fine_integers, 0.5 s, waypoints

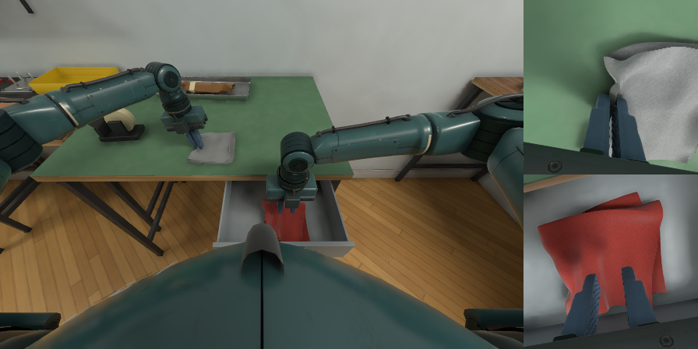R 365 -68 778, -1 -1 -100, 1 -100 1, 24. L 565 203 834, 0 -14 -99, -6 -99 14, 5. Base. Head 0 50. Camera 106 0 1232, 64 0 -77, 0 -100 0
36477,-6771,77837,31350,183,-107,2355,56494,20346,83447,29981,-896,40,490,0,0,0,9,8719

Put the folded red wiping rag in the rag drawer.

35102,-4315,76952,31348,98,-103,770,56448,20321,83046,29999,-903,-26,671,8,-4,0,29,8717
